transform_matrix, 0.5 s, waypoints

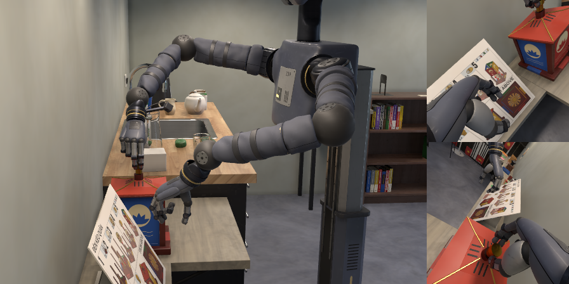R 570 -61 268, 2 7 -100, 24 97 7, 25, tips 14 27 124, 24 67 125, 6 68 125, -10 40 61, -21 39 55. L 521 251 203, -7 -12 -99, -87 50 0, 44, tips 15 -17 124, 23 -76 126, 6 -77 126, -10 -40 66, -22 -39 59. Base. Camera 771 1583 735, -25 -94 -23, -97 26 1
right matrix: -0.971 0.240 0.015 0.570 0.240 0.969 0.066 -0.061 0.001 0.068 -0.998 0.268; gripper: 0.025; thumb: 0.014 0.027 0.124; index: 0.024 0.067 0.125; middle: 0.006 0.068 0.125; ring: -0.010 0.040 0.061; little: -0.021 0.039 0.055
left matrix: -0.493 -0.867 -0.066 0.521 -0.859 0.497 -0.120 0.251 0.137 -0.003 -0.991 0.203; gripper: 0.044; thumb: 0.015 -0.017 0.124; index: 0.023 -0.076 0.126; middle: 0.006 -0.077 0.126; ring: -0.010 -0.040 0.066; little: -0.022 -0.039 0.059
base: 0.000 0.000 0.000

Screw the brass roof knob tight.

right matrix: -0.843 -0.537 -0.034 0.572 -0.538 0.841 0.060 -0.061 -0.004 0.068 -0.998 0.268; gripper: 0.026; thumb: 0.015 0.025 0.124; index: 0.023 0.067 0.125; middle: 0.006 0.066 0.125; ring: -0.010 0.040 0.066; little: -0.021 0.039 0.059
left matrix: -0.493 -0.867 -0.067 0.521 -0.859 0.498 -0.121 0.250 0.138 -0.002 -0.990 0.203; middle: 0.006 -0.076 0.126; ring: -0.010 -0.041 0.065; little: -0.021 -0.039 0.060
